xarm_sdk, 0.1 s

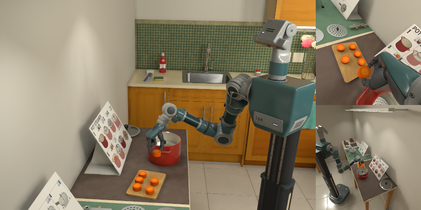R 306 -465 140, -4 16 -99, 96 -28 -8, 22, tips 15 22 125, 15 72 125, 7 45 63, -10 42 57, -22 42 52. Base. Camera 1199 650 912, -59 -73 -34, -78 62 2
arm.set_servo_cartesian([306.1, -465.1, 140.2, -175.4, -8.2, 72.9])
arm.set_gripper_position(193)
arm.move_thumb(14.9, 21.6, 124.5)
arm.move_index(14.9, 72.0, 125.1)
arm.move_middle(6.6, 44.9, 63.1)
arm.move_ring(-10.1, 41.7, 57.2)
arm.move_little(-21.6, 41.5, 51.6)
base.move(0.0, 0.0, 0.0)

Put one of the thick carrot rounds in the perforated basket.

arm.set_servo_cartesian([290.4, -482.8, 156.7, -175.1, -7.8, 63.4])
arm.set_gripper_position(63)
arm.move_thumb(15.9, 32.7, 122.2)
arm.move_index(16.3, 60.8, 122.6)
arm.move_middle(6.6, 45.0, 62.8)
arm.move_ring(-10.5, 41.9, 57.0)
arm.move_little(-21.4, 42.0, 51.0)
